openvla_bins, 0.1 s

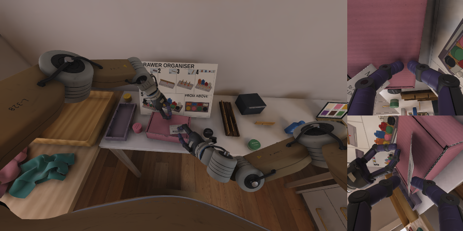R 28 74 557, -45 -29 84, 4 94 35, 13, tips 0 -15 146, 0 15 147. L -21 -2 676, 42 60 68, 16 -79 59, 4, tips 0 11 146, 0 -9 146. Base. Head 6 52. Camera 614, 0 -61 -79

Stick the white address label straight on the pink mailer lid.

128 128 128 128 128 128 27 128 128 128 128 128 128 128 128 128 128 128 128 16 128 128 128 128 128 128 128 128 128 128 128
